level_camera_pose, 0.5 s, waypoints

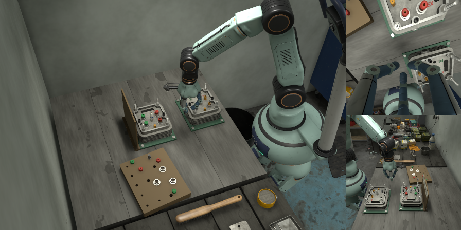R 71 1129 1115, 1 100 0, 46 -1 89, 22, tips 0 -19 147, 17 10 147, -16 9 147. Base. Camera 1287, 0 73 69, 100 -1 0
R518782529501600500546499589022t500500500i500500500m500500500 B500500500

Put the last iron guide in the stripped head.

R484788494501600499523500597022t500501500i500500501m499500500
